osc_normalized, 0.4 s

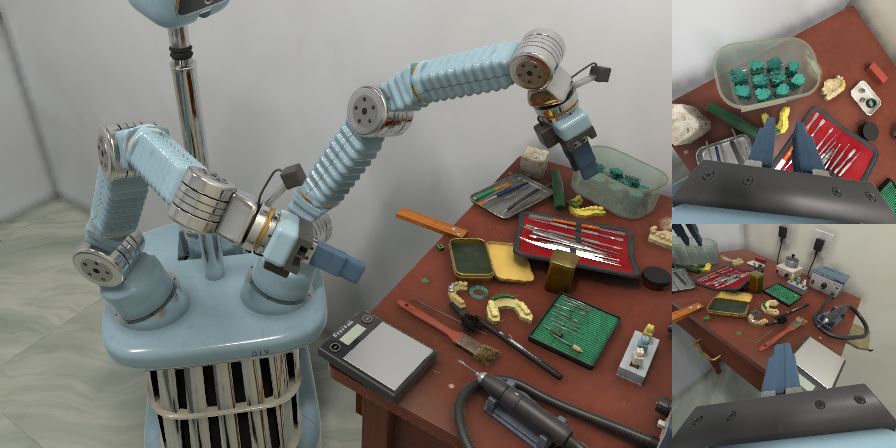R 528 233 955, 26 86 -44, 94 -11 34, 0. L 324 675 955, 9 51 -86, 100 0 10, 25. Camera 1174 104 1506, -80 13 -58, 17 99 -1

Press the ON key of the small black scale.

[0.139, 0.071, -0.223, -0.002, 0.002, -0.014, 1.00, -0.001, 0.008, -0.012, 0.000, 0.000, 0.000, 0.46]
